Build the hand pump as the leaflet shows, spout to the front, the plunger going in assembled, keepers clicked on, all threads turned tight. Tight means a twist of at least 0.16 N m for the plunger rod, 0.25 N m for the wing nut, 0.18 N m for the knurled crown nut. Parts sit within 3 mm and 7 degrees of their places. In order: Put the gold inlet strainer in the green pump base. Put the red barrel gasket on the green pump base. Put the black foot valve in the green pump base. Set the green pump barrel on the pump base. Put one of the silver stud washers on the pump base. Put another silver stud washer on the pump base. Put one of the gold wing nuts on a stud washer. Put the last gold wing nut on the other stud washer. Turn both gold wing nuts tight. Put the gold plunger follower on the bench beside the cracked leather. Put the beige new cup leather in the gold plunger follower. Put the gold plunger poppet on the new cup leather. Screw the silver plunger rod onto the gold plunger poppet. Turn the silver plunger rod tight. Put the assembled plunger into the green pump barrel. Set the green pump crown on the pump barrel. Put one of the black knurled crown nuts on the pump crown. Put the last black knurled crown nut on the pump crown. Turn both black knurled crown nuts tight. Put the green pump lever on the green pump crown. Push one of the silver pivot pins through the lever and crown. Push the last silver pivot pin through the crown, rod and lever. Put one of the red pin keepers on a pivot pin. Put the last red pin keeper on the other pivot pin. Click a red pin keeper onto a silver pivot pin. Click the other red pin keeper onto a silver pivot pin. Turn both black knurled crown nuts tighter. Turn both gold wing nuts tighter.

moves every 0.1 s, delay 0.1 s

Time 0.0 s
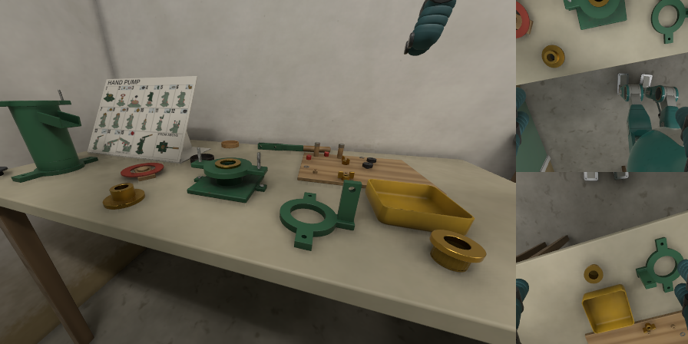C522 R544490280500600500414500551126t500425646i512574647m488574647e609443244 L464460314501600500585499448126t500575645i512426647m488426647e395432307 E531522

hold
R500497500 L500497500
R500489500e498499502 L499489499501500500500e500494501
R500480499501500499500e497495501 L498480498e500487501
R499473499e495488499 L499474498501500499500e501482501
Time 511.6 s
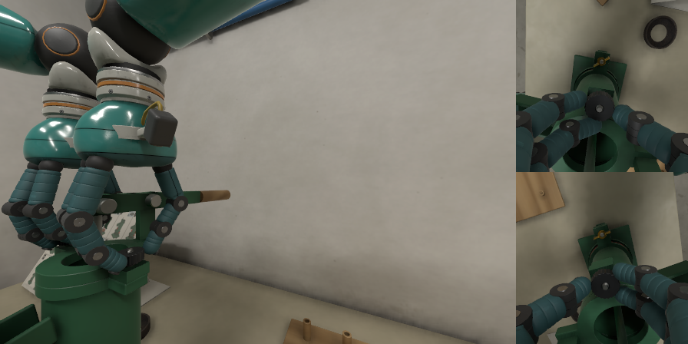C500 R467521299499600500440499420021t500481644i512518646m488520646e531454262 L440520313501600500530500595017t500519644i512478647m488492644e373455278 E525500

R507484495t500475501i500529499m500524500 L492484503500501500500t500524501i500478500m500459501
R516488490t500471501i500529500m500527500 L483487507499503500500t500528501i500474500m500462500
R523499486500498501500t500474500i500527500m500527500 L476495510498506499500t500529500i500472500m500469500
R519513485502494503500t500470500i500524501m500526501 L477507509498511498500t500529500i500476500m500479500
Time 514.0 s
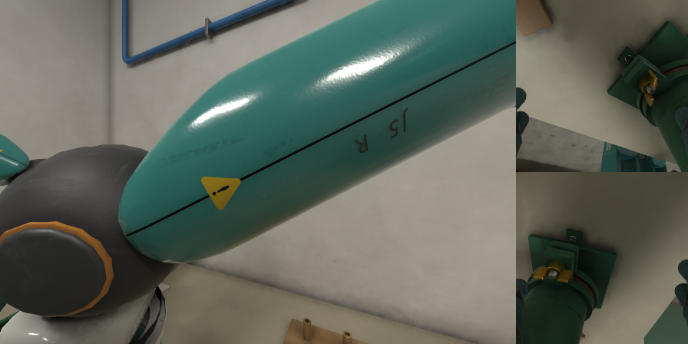C500 R468562282475595518481513403126t500424646i512574646m488574646e549473267 L422560312516595474598487513126t500575645i512426646m488426647e371463279 E525500

L500499500
hold
hold
R501501500500493500500 L500502499
R502502499500486500500 L501503499
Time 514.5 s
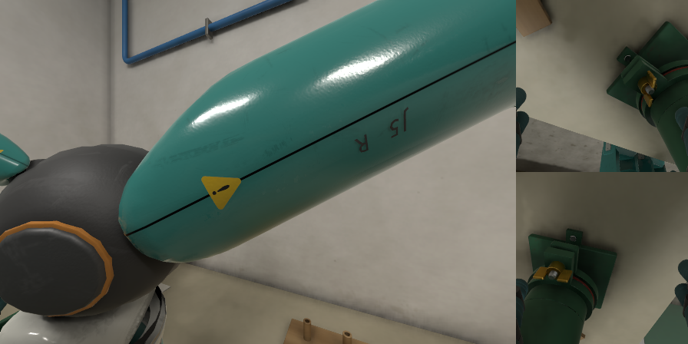C500 R468562282475595517483513402126t500424646i512574646m488574646e549473267 L422560312517595474598487514126t500575645i512426646m488426647e371463279 E525500

R503502499500484500500 L501504499
R503501500500483500500 L501504499
R502501501500483500500e504500500 L501503499
R501501501500483500500 L501503499
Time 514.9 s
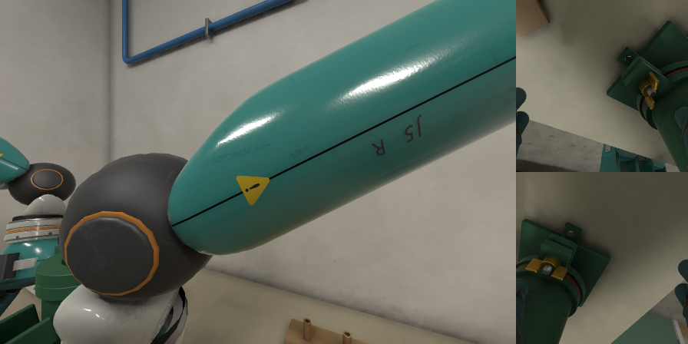C500 R470563282471595511508513401126t500424646i512574646m488574646e552474267 L422562312517595474598487514126t500575645i512426646m488426647e371463280 E525500

R502502502500483500500 L501504499
R502502503500485500500 L501504499t500501500
R502501502500491500500
hold
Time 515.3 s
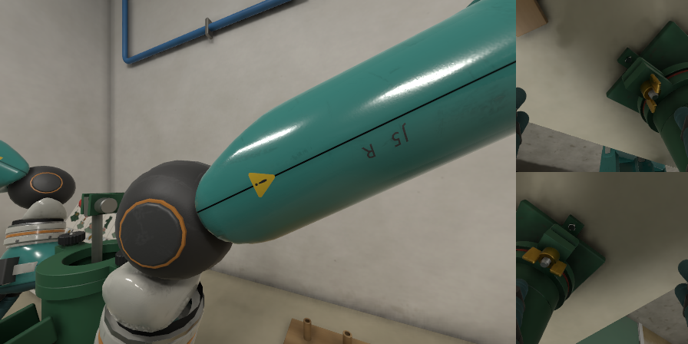C500 R470564283470595504530513406126t500425646i512574646m488574646e554475267 L422563311517595474598487514126t500574646i512426646m488426647e372464280 E525500

hold
Rt500500499
Lt500502499
R499500499 Lt500503499
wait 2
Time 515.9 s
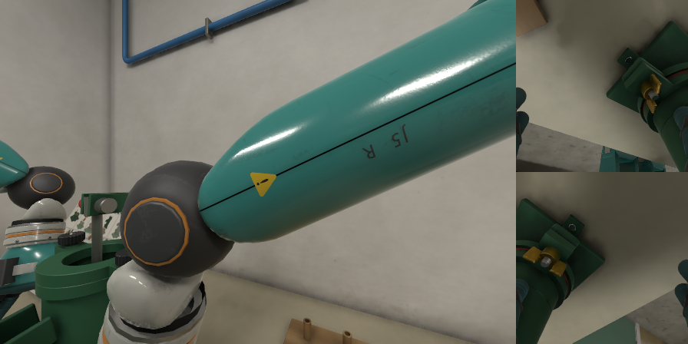C500 R470564282469595503531513406126t500425645i512574646m488574646e554476266 L422563311517595474598487514126t500574646i512426646m488426647e372464280 E525500

R499499500
L501500499t500503499
hold
R501502500 L500502497t500504499
R504505501 L498506494
R506508502t500499500 L498509493
R505510502 L500511495t500503498
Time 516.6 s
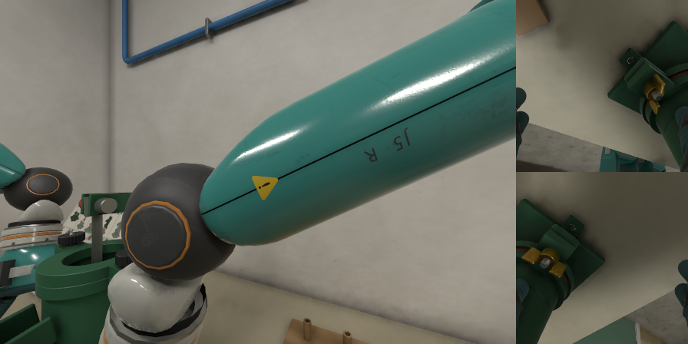C500 R471564283469595503531513406126t500425645i512574646m488574646e554476266 L422564311517595474598487515126t500576646i512426646m488426647e371464280 E525500

R503510501 L501511496t500502498
R502508500 L501509496
R503505501 L500507495
R505502501 L498504493
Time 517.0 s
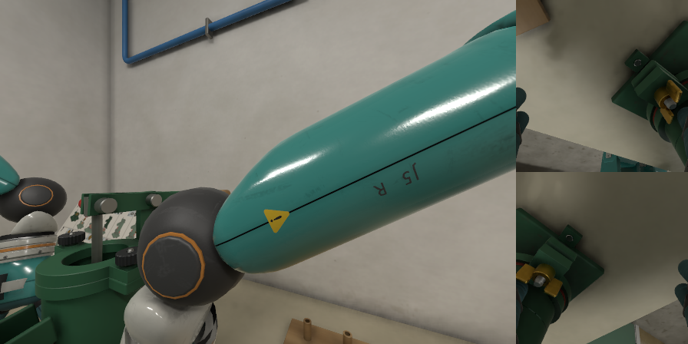C500 R472569283469595503531513406126t500424645i512574646m488574646e555479266 L421568310518595475598486515126t500577645i512426646m488426647e371465280 E525500

R508501501 L496503491t500499500
R509500500t500501500 L495501495
R508501500t500502501 L495500497t500498501
R506501500 L496500498t500495502
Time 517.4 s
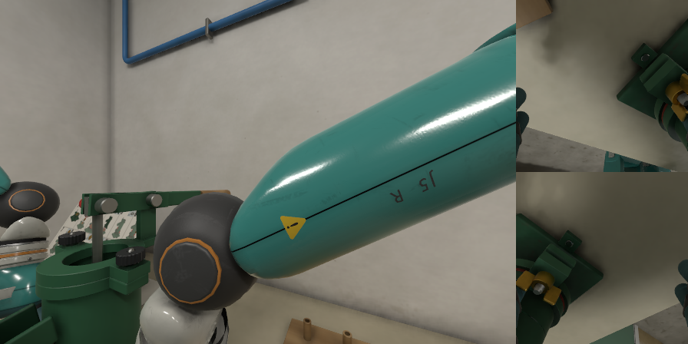C500 R474569283469595503532514406126t500422644i512574646m488574646e557479266 L420569307517595474598486514126t500580643i512426646m488426647e371465279 E525500

Rt500504502 Lt500494503
Rt500505502 Lt500492504
Rt500506502 Lt500491505
Lt500490505
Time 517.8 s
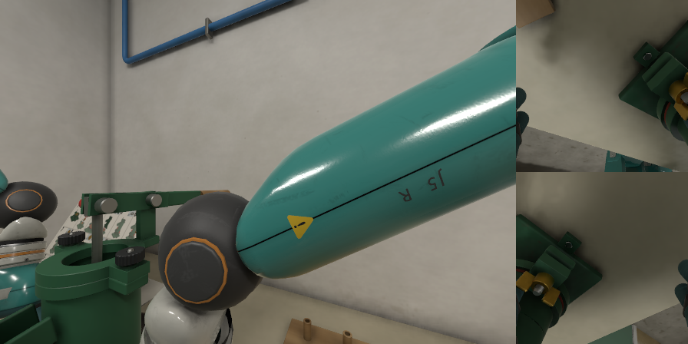C500 R475569283469595503533514407126t500422644i512574646m488574646e557479266 L419569307517595474598486514126t500581643i512426646m488426647e371465279 E525500

R505502500t500506503 L496501500t500489505
R508504498t500506503 L493503500t500488505
R510505497t500507503 L491505500t500487505
R510506497t500509504 L489505500t500486506
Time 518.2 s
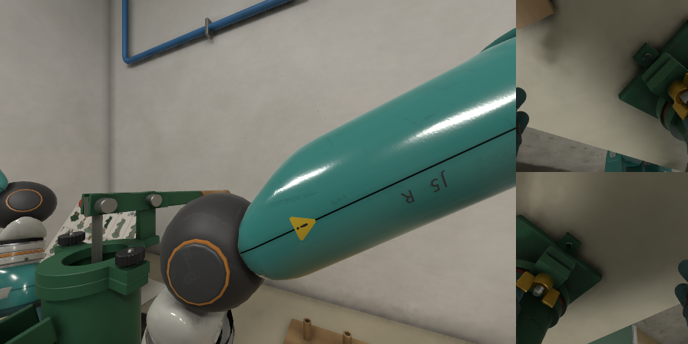C500 R475569283468595504533515407126t500421644i512574646m488574646e558479266 L419569307518595474598486514126t500580643i512426646m488426647e371465279 E525500

R510506498t500511504 L490505500t500484506
Rt500513505 Lt500481507
Rt500515506 Lt500478508
Rt500516506 Lt500477509
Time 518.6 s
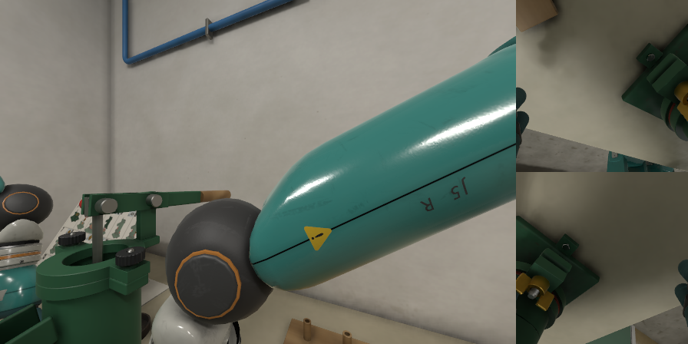C500 R476570283468595504534516407126t500419643i512574646m488574646e559479266 L418570307518595474598484513126t500583642i512426646m488426647e371465279 E525500

Rt500517507 Lt500476509
Rt500518507 Lt500475509
Rt500519507 Lt500475509
R509506497t500520507 L490505501t500474509
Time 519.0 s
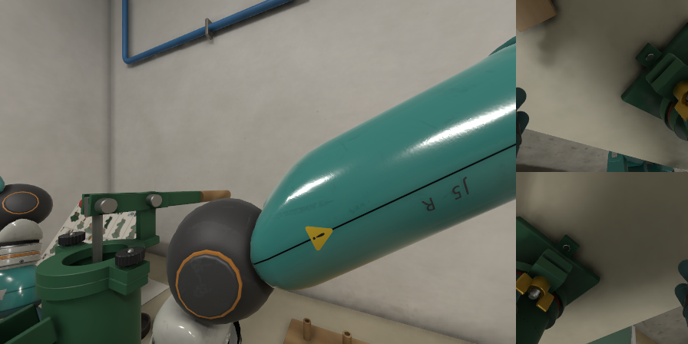C500 R476570283468595504534516407126t500420643i512574646m488574646e559479266 L418570307519595474598484513126t500580643i512426646m488426647e371465279 E525500

R510508496t500520507 L487506501t500473508
R511509494t500521507 L485507501t500472509
R512510493497504498500t500522508 L484508501t500471509
R512510494t500524508 L485508501t500469510
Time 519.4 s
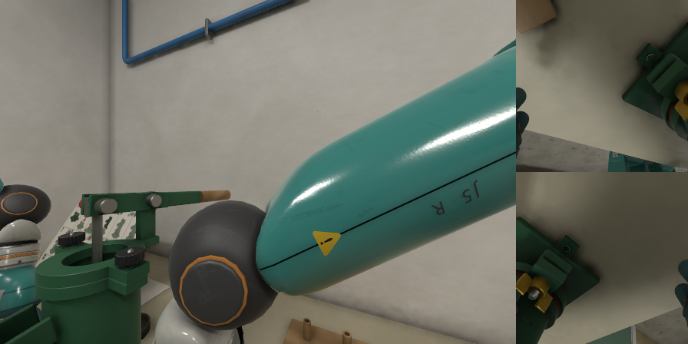C500 R476570283467594505534517408126t500419643i512574646m488574646e559479266 L417570308520595474598483512126t500581643i512426646m488426647e370465279 E525500

Rt500527509 L485507501t500467510
Rt500529510 Lt500465510
Rt500530510 Lt500464510
Rt500532510 Lt500462510
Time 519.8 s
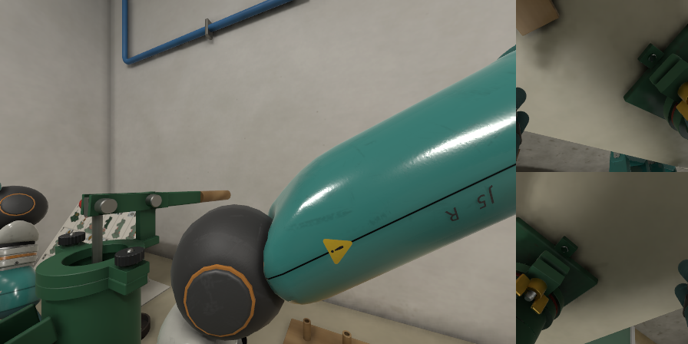C500 R477570282467594506535518408126t500418642i512574646m488574646e560479266 L417570308520595474598482511126t500582642i512426646m488426647e370464279 E525500

Rt500533510 Lt500461510
Rt500534510 Lt500461510
R511510494t500535510 Lt500461510
R512512492t500536509
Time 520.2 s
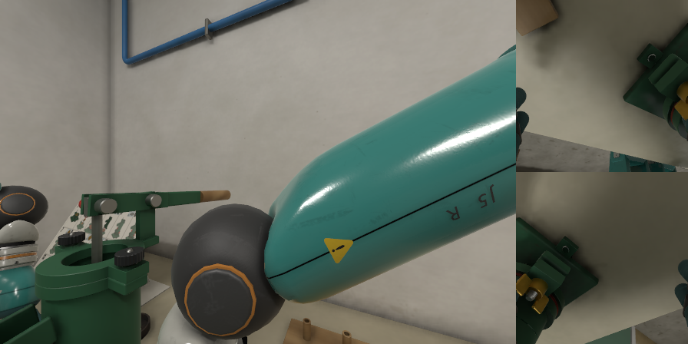C500 R477570282467594506535518408126t500419643i512574646m488574646e560479266 L417570308520595474598482511126t500580643i512426646m488426647e370464279 E525500

R513513491t500537509 Lt500461509
R513514490t500538509
R513514490t500540510
Rt500541510 Lt500461509
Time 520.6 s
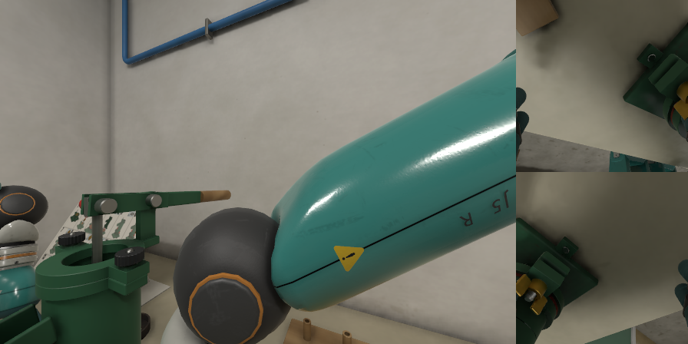C500 R477571282466594507535519408126t500418642i512574646m488574646e561479266 L417570308520594474598482511126t500579643i512426646m488426647e370464278 E525500

hold
Rt500542510
Rt500543510
hold
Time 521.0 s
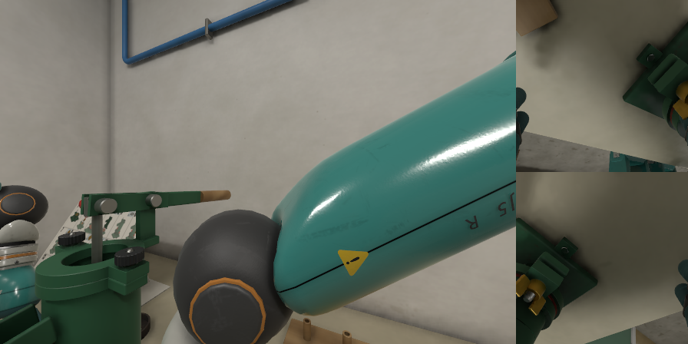C500 R477571282466594507535520408126t500418642i512574646m488574646e561479266 L417570308521594474598482511126t500578644i512426646m488426647e370464278 E525500

Rt500543510
R512512491 L486507500
R507508495 L491504499
R502503499t500543509e494499501 L497501498
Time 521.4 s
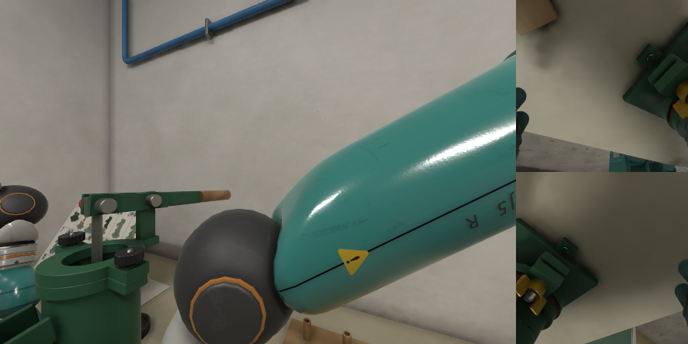C500 R477571282466594507535520408126t500419643i512574646m488574646e561479266 L417570308521594474598482511126t500578644i512426646m488426647e370464278 E525500

R498499501 L500499498t500465508
R496498501 L501498497
R497495497t500529504 L498495497t500476505
R500492494t500522503 L494491498t500482503
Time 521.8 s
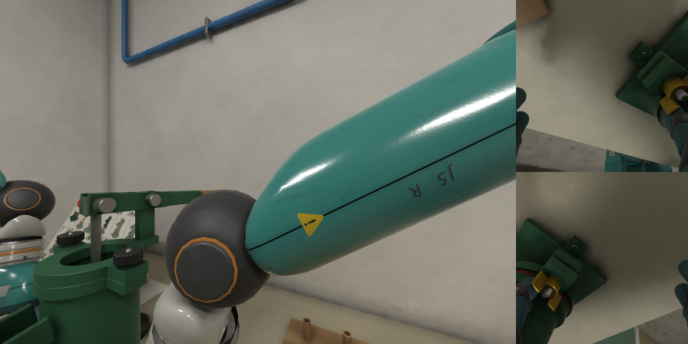C500 R475568285469595506533516407120t500437649i512574646m488574646e557478266 L420568307519595474598484513119t500563650i512426646m488426647e370464278 E525500

R502488492t500517503 L492488500t500488502
R504486491t500513503 L496486501t500513498
R506489492t500508502 L497487501t500525494
R505491497t500491499 L497491501t500525493
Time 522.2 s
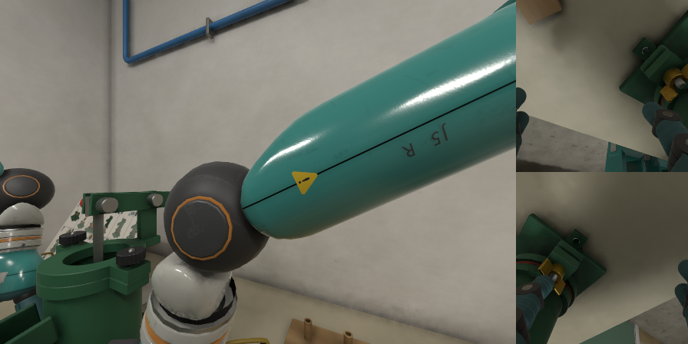C500 R476563284470595504532514406108t500449652i512574646m488574646e559474266 L418563307517595474598486514106t500549653i512426646m488426647e370461276 E525500

Rt500478495 L498496501t500516494
Rt500477494 Lt500508497
hold
R500500499t500492497 L500501500
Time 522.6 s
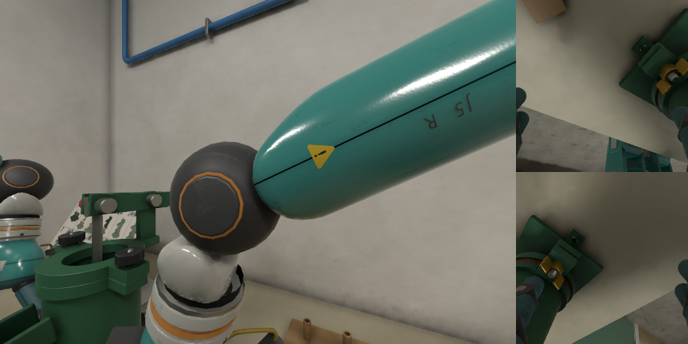C500 R477561283469595504531514406123t500433649i512574646m488574646e560473265 L417560307517595474598486514126t500573646i512426646m488426647e370460275 E525500

hold
R500501500t500498499
hold
R500502500 L499501500
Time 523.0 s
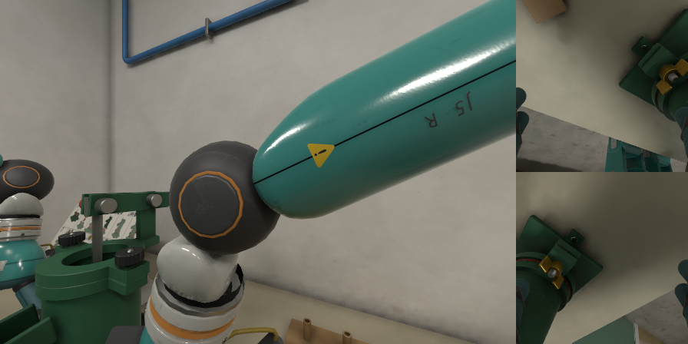C500 R477561283469595504531514406126t500425646i512574646m488574646e560473265 L417561307517595474598487514126t500575645i512426646m488426647e369460275 E525500

R500502500 L499502500
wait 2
R500501500
hold
R503498499 L497498502
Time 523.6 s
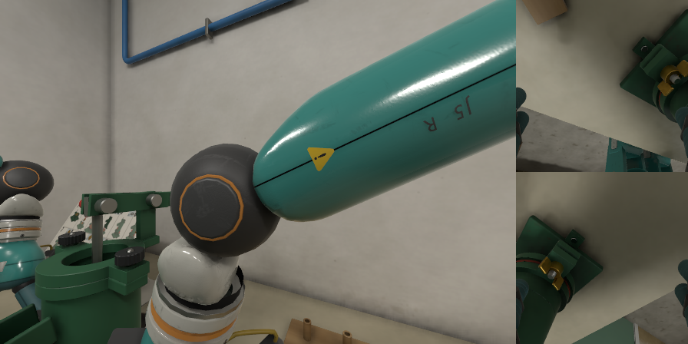C500 R477561283469595504531514406126t500425646i512574646m488574646e560473265 L417561307517595474598487514126t500575645i512426646m488426647e370460275 E525500

R509493496 L492492506
R516485492 L485485511
R524478488 L479478516
R531472486 L473473521
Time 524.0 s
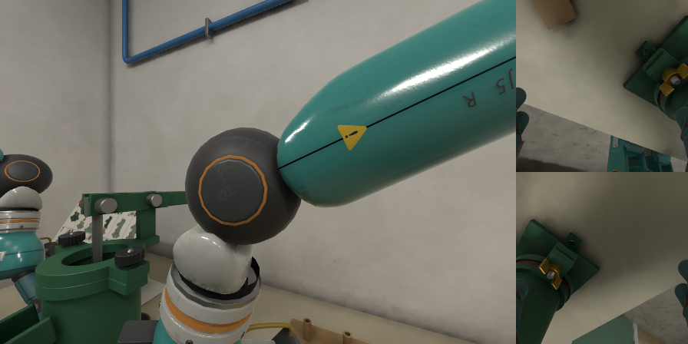C500 R481558281469595504531514406126t500425646i512574646m488574646e565470264 L413557310517595474598487514126t500575645i512426646m488426647e369459273 E525500

R535469484 L469469524
R535469484e535474479 L469468524
R531472486e531477478 L472472522
R525476489e525483480 L477477518
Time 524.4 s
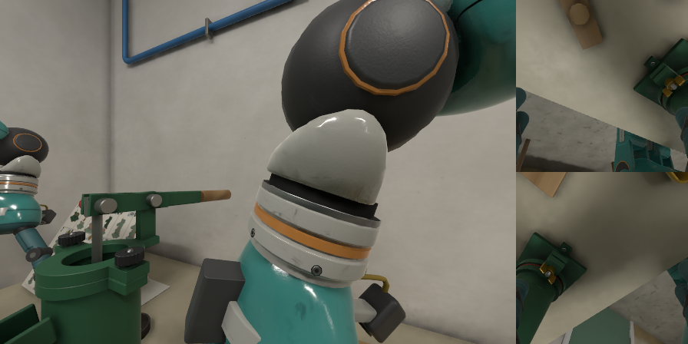C500 R497543274469595504531514406126t500425646i512574646m488574646e583457254 L399542322517595474598486514126t500575645i512426646m488426647e369456271 E525500

R518484492 L484484512
R511491495 L490491508
R504496498
R501499500
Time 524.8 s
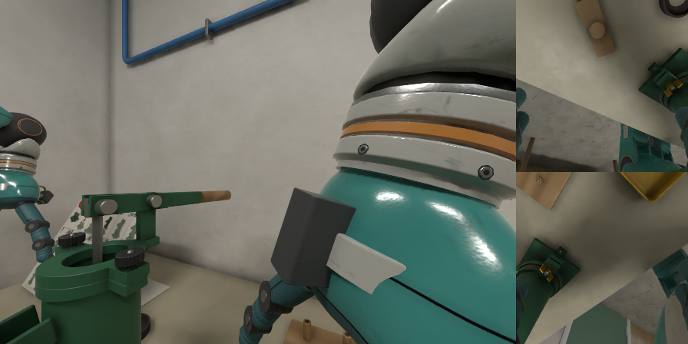C500 R504537271469595504531514406126t500425646i512574646m488574646e589454250 L393536326517595474598486514126t500575645i512426646m488426647e369456271 E525500

L500500500
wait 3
R499499500 L500500500
hold
hold
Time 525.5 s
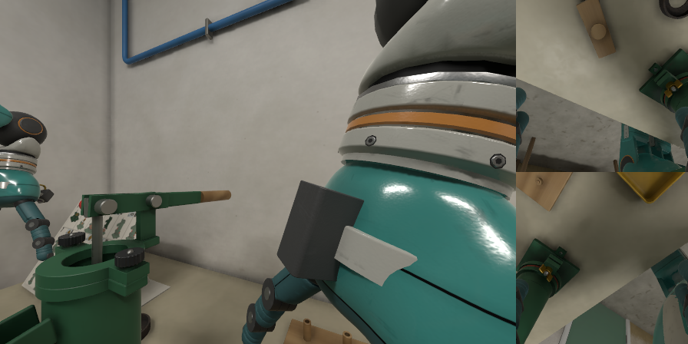C500 R504536271470595504532514406126t500425646i512574646m488574646e589454249 L393536326517595474598486514126t500575645i512426646m488426647e369456271 E525500

hold
hold
hold
hold
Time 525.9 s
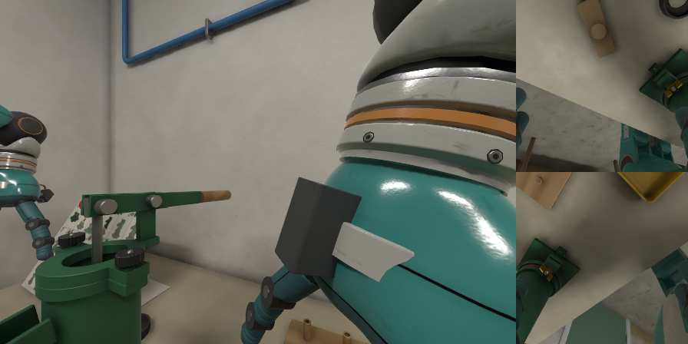C500 R504536271470595504532514406126t500425646i512574646m488574646e589453249 L393536326517595474598486514126t500575645i512426646m488426647e369456271 E525500

hold
hold
hold
hold
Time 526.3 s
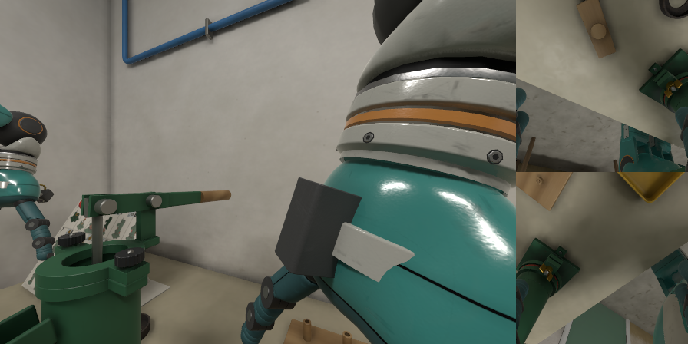C500 R504536271470595504532514406126t500425646i512574646m488574646e589454249 L393536326517595474598486514126t500575645i512426646m488426647e369456271 E525500

done
